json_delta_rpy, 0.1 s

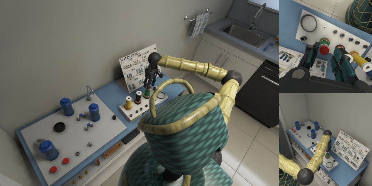R 664 -329 177, 0 0 -100, -34 94 0, 46. Camera -1 203 986, 56 -39 -73, -46 -88 11

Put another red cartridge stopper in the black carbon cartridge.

{"arm": {"position": {"x": -5.9, "y": 16.0, "z": 6.7}}}
